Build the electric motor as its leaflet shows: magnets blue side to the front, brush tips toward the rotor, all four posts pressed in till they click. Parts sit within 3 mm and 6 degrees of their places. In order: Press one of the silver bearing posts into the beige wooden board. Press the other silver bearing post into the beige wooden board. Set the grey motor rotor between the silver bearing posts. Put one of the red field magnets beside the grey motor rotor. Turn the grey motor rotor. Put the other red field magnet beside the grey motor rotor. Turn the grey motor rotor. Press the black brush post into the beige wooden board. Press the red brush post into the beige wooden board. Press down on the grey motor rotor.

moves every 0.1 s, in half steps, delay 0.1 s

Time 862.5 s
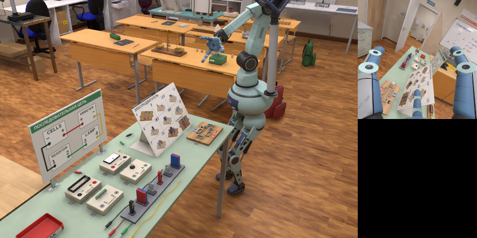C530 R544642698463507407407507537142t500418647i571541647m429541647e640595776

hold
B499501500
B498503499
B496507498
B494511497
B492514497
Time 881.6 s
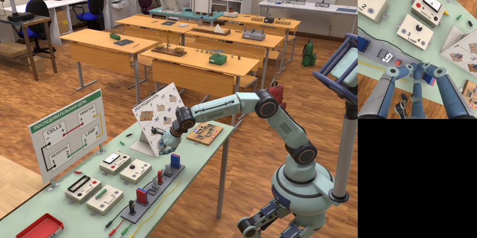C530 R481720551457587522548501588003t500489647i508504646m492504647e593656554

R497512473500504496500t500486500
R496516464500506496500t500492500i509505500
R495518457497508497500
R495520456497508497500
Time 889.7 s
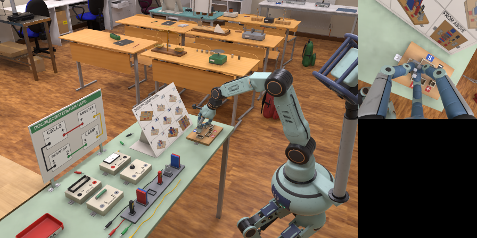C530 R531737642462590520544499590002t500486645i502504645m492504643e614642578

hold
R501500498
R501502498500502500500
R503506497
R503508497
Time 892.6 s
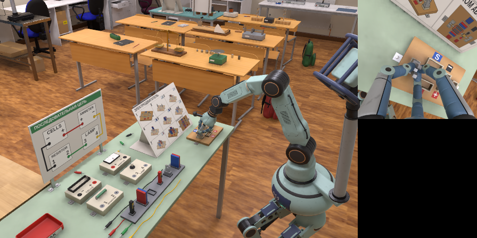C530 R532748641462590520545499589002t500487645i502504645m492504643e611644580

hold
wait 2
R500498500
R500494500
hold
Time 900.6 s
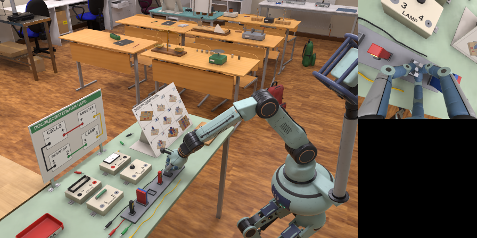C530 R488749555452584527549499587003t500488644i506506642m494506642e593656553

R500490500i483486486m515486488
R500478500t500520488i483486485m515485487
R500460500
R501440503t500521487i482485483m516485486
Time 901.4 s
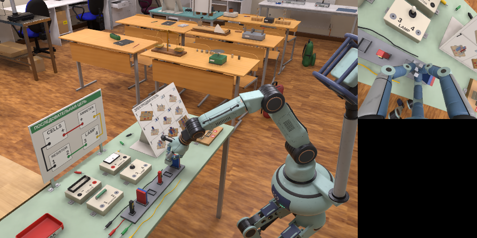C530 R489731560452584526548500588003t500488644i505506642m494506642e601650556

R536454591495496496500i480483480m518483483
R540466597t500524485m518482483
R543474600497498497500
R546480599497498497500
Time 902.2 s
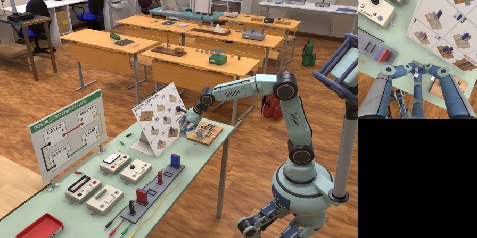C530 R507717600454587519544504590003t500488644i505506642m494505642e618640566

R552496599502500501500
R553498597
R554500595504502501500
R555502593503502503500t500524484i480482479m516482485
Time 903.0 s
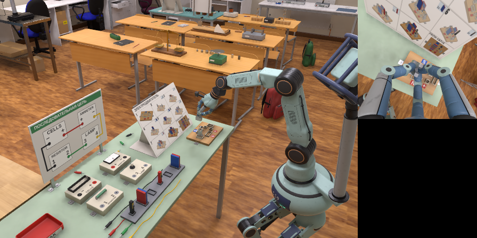C530 R532718645451585522544502590003t500488644i505506642m494505642e622638574

R554542584503502503500
R548556578504502501500m515482486
R542566569
R538570559
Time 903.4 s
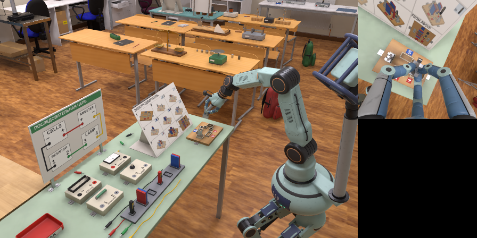C530 R542726661450583523545502589003t500488644i505506642m493505642e620640580

R530562545
R522550532501502498500
R514534520m514482486
R508520512
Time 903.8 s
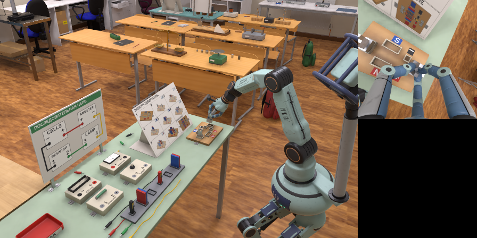C530 R549739671451584524546501589003t500488644i505506642m493505642e616643590

R504508506
hold
Ri481481479m513482487
hold
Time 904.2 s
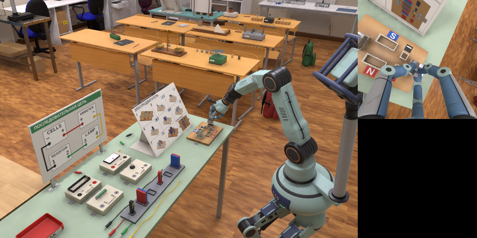C530 R550742673451584524546501589003t500488644i504506641m493505642e616644592

R500500500
R502502501503498497500
R502504501504496495500
R502506501504494495500
R501508503503496497500m512481488
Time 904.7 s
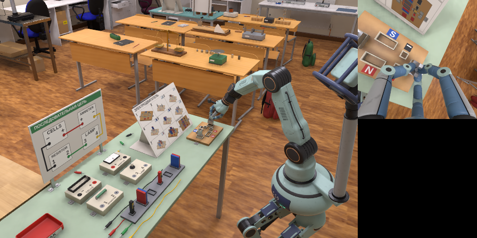C530 R551743673453584525544498590003t500488644i504506641m493505642e615644592

R501508503
R500508500501498498500
R501510498
R500510500
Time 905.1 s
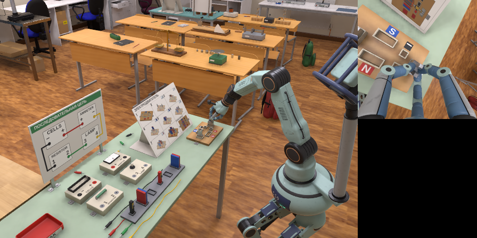C530 R551745673453585525542496591003t500487644i504506641m493505643e615644593

R500508500
R500510500
R500512500
R500512500
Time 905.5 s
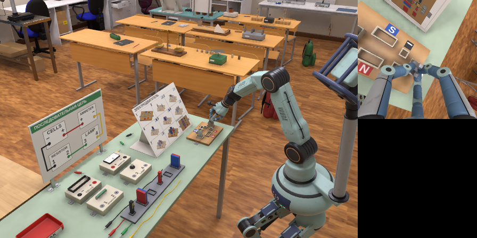C530 R551747674453585525542496591003t500487644i504506641m493505643e614645594

R498510499i482480479m511482489
R498510499
R498514499
R496518500
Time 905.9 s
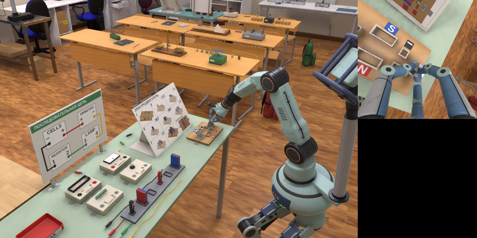C530 R551748674453585526542496591003t500487644i504506641m493505643e614645594

R496520500
R496524500t500523485i480485482m523486479
R497502501
R497498501
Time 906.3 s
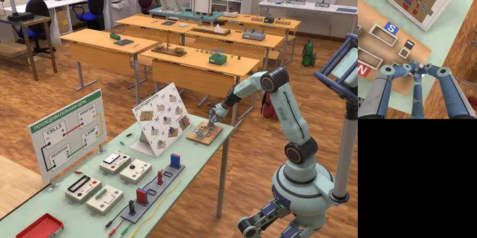C530 R551749673453584526542496591002t500488644i504506641m494505642e613646595

Rt500523486m523485480
Ri481485482
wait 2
R500498500
R500494500
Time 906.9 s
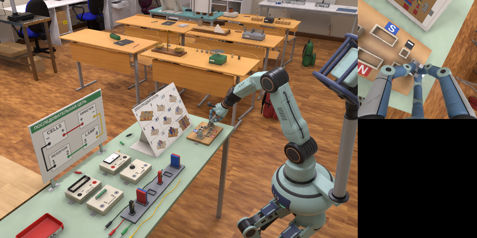C530 R551748673453585525542496591003t500488644i504506641m493505642e614646594

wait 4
R500494500
hold
hold
R500500500
hold
hold
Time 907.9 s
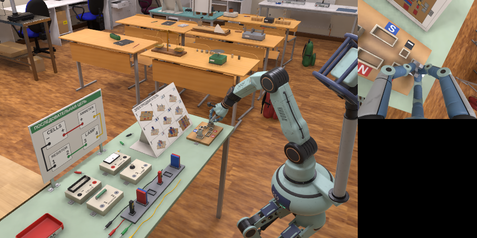C530 R551748673453585525542496591003t500488644i504506641m493505642e614645594

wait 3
Rm522485480
Ri482485482
Rt500517491i488489488m515489487
Rt500505498i498497497m503496497
Rt500499500i503501500m496500500
Rt500497500i505501501m495501501
Rt500495500i508502501m492503501
Rt500491501i514504504m489505503
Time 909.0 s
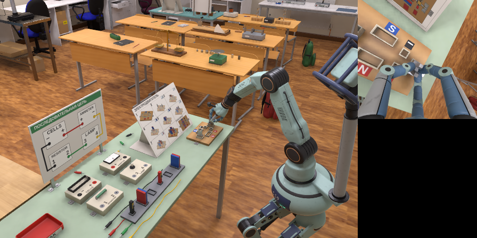C530 R551748673453585525542496591008t500485645i506508641m490507643e614645594

Ri515505505m490505503
Rt500495501i510503503
Rt500498501i504501502
hold
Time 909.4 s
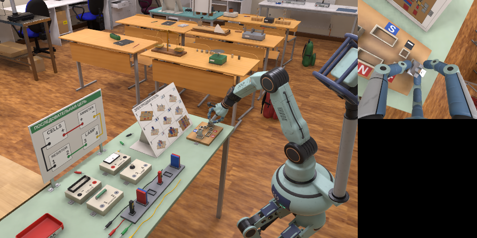C530 R551748673453585525542496591033t500476646i522512646m479512646e614645594

hold
hold
R505490498i499500500m500500501
R510478495t500493500i505503500m495503501
R516462491t500485500i512507500m488507500
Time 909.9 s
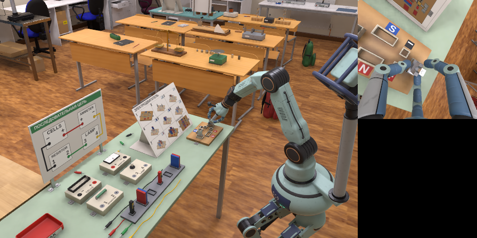C530 R551747673453585525542496591033t500476647i521512647m478512647e614645594

R523450483
R522436464499494497500
R513430443500486496500
R497440418499478491500
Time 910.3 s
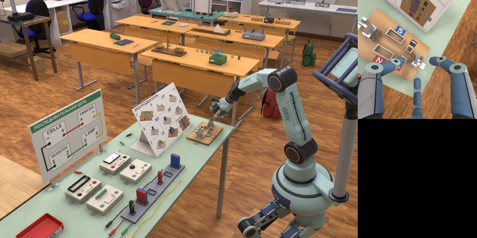C530 R556735667453585524539496592060t500461647i533519647m467519646e620641586

R481458397497470486500
R471484384496468483500
R468504381493466485500
R469512379491466484500
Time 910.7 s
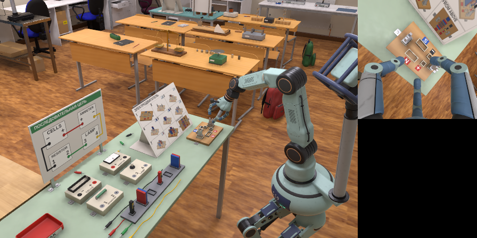C530 R552728644458590513519494598061t500461647i533519647m467519646e626637573

R467510378493466485500
R466504380495466485500
R468500381493466485500
R469494379494466487500
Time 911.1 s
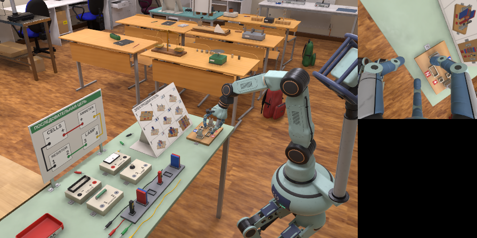C530 R545730618467594501494497600061t500461647i533519647m467519646e628636567

R469490377494464487500
R469486377496464488500
R471486378496466488500
R471484378495466490500
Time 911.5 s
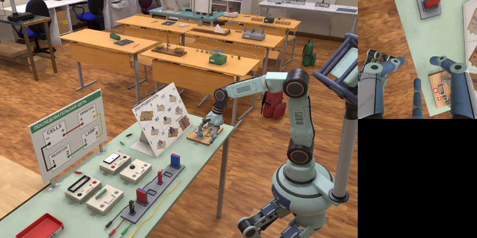C530 R539727592477597492469501595061t500461647i533519647m467519646e628636564

R472484376497466490500
R475484375497466490500
R476484378497468490500
R480484390498472493500
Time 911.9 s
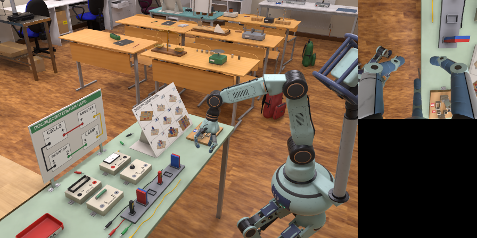C530 R534724565488598487447505585061t500461647i533519647m467519646e625637563

R482488399498474493500
R486490418498478495500
R490494436499484497500
R494494459499490497500
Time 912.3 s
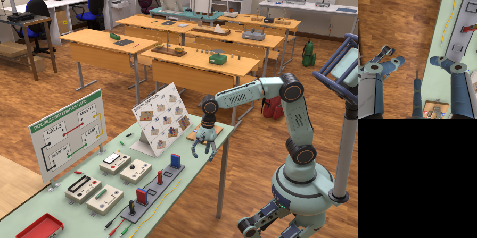C530 R531721545494599485434507574061t500461647i533519647m467519646e620640560

R497496475499494497500
R497500486498496499500
R500500496
R500500500
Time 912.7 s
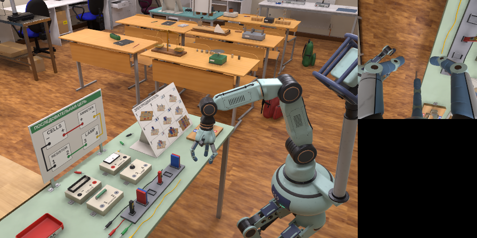C530 R530721540496599485430508571061t500461647i533519647m467519646e617641559

hold
hold
B499498500
B496495499
B493492498
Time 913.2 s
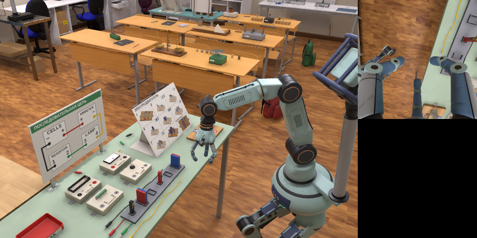C530 R530721540496599485430508571061t500461647i533519647m467519646e617641560

B491488497
B489485497
B486482496
B483479496
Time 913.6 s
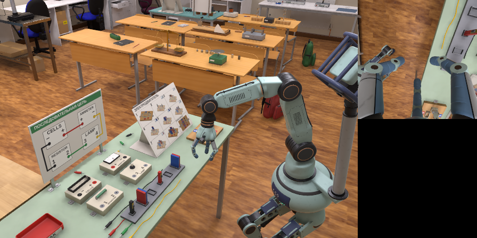C530 R531721547496599485431508572061t500461647i533519647m467519646e619641566

B481476495
B480473495
B478471494
B476469493
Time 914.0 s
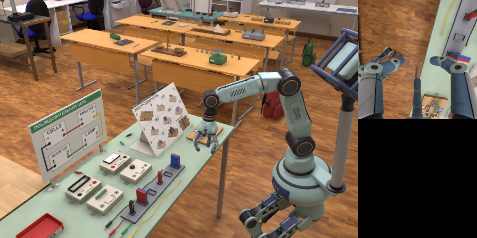C530 R535721563496599485432508573061t500461647i533519647m467519646e623641583

B474467493
B472465493
B472464493
B471462492
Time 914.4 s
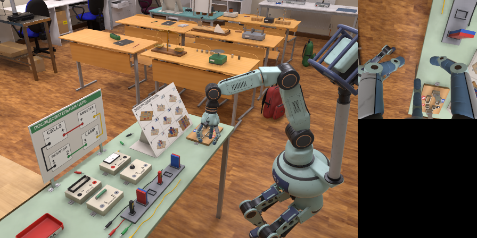C530 R539721581496599485433508574061t500461647i533519647m467519646e627641596

B470461492
B470461492
B470462492
B470462491
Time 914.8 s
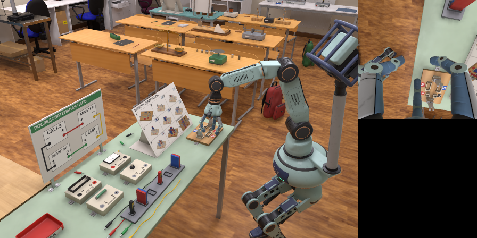C530 R544721604495599485435509576061t500461647i533519647m467519646e633641617

B470462492
B470462492
B471463492
B472464492
